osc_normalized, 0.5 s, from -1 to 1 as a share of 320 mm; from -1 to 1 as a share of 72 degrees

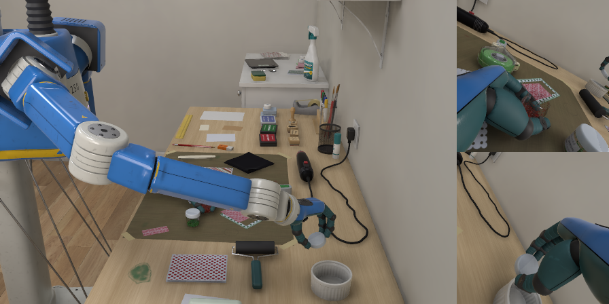R 725 -391 109, 31 14 -94, 80 49 34, 35, tips 16 21 124, 21 71 126, 5 72 125. L 481 -80 12, 26 -91 -33, -96 -28 0, 9, tips 18 -28 124, 16 -58 124, 7 -46 61. Base. Camera 489 -1284 693, 4 92 -38, 100 -4 0

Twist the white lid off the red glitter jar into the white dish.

[0.095, -0.114, -0.077, 0.046, -0.051, -0.360, 0.59, 0.000, 0.000, 0.000, 0.000, 0.000, 0.000, 0.000, 0.000, 0.000, 0.000, 0.000, 0.000, 0.000, 0.000, 0.000, 1.00, 0.000, 0.000, 0.000, 0.000, 0.000, 0.000, 0.000, 0.000, 0.000, 0.000, 0.000, 0.000]
